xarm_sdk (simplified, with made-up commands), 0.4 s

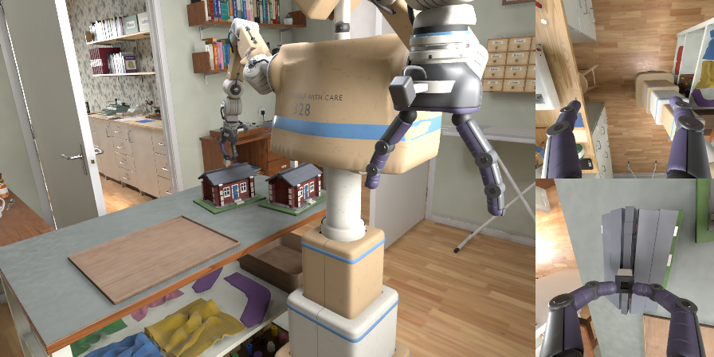R -105 -654 197, -5 -33 -94, 15 93 -33, 20, tips 0 -19 130, 0 18 131. L 408 390 418, 0 0 -100, 0 -100 0, 126, tips 0 75 146, 0 -74 147. Base. Camera 840 558 575, -67 -68 -30, -70 71 -5
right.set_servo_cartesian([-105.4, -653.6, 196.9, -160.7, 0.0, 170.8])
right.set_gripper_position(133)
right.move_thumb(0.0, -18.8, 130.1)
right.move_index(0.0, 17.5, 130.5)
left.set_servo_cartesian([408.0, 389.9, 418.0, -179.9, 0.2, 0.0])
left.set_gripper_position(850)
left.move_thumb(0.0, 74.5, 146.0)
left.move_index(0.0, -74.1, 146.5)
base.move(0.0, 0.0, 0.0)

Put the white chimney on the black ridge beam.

right.set_servo_cartesian([-106.1, -656.7, 195.0, -161.0, -0.1, 170.8])
right.set_gripper_position(35)
right.move_thumb(0.0, -9.8, 125.1)
right.move_index(0.0, 3.6, 123.5)
left.set_servo_cartesian([408.1, 389.9, 418.0, -179.9, 0.2, 0.0])
base.move(0.2, 0.0, 0.0)
